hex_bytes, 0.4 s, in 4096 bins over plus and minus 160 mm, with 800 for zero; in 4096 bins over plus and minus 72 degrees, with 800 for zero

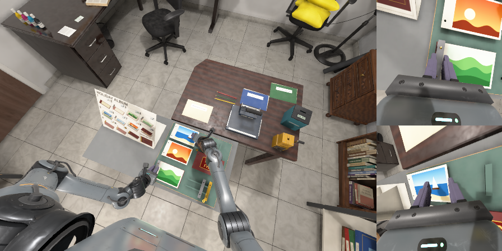R 53 910 275, -24 84 49, 83 43 -34, 44. L -206 929 73, 21 83 52, 93 0 -37, 17. Base. Camera 979, 0 93 36, 100 0 0

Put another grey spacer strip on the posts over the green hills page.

80080080080080080088C7F37FC813800800800FFF800800800
